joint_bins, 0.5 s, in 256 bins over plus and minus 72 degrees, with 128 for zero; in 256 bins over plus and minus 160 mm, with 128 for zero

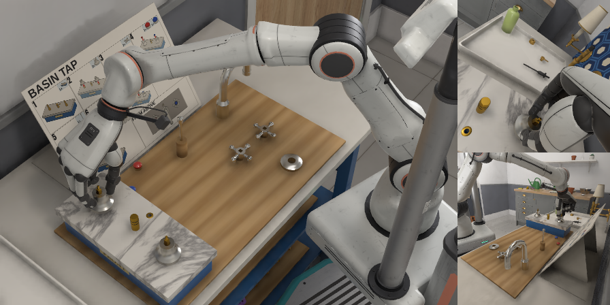R joints -48 29 81 21 61 -86, 416 581 130, -1 0 -100, -17 99 0, 14, tips 21 40 176, 22 89 178, 9 63 98, -14 59 88, -31 57 80. Torso joints 412. Camera -523 920 1352, 54 -39 -75, -58 -82 1

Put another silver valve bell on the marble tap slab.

128 128 128 128 128 128 7 112 136 128 143 120 128 128 128 128 128 128 128 128 128 128 128
